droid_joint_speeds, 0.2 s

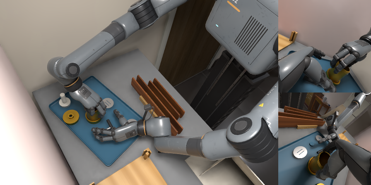R joints 57 18 -37 42 83 -91 -99, 611 -105 85, 0 0 -100, -52 85 0, 67, tips 17 5 124, 27 88 125, 6 88 124, -13 40 67. L joints 67 31 -125 75 -44 -51 -129, 584 -36 66, 36 -85 -37, -92 -39 1, 96, tips 17 13 122, 29 -106 123, 6 -107 125, -13 -40 67. Torso joints 748. Base. Camera 723 312 832, -35 -45 -82, -87 47 12

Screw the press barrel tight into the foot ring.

[0.11, -0.09, -0.04, -0.25, 0.00, -0.05, -0.20, 0.30, 0.000, 0.000, 0.000, 0.000, 0.000, 0.000, 0.000, 0.000, 0.000, 0.000, 0.000, 0.000, -0.01, -0.03, 0.01, -0.03, 0.02, 0.01, -0.01, 0.00, 0.000, 0.000, 0.000, 0.000, 0.000, 0.000, 0.000, 0.000, 0.000, 0.000, 0.000, 0.000, 0.000, 0.000, 0.000, 0.00]
